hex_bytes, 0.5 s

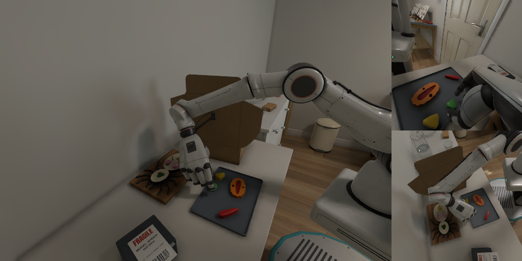R 43 501 532, 33 94 1, 1 0 -100, 25, tips 22 34 176, 21 99 178, 9 62 105, -14 57 94, -30 55 84. Camera 549, -2 46 89, 100 3 0

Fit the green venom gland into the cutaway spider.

7F480E8E0800800800D02800800800800800800800800800800800800800800800
